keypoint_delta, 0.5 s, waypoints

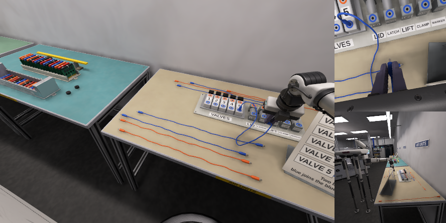R 424 455 424, 11 96 25, 92 0 -38, 10. Base. Camera 592, 0 69 73, 100 0 0

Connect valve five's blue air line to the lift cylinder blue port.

R517478558486509417469509452 B500500500
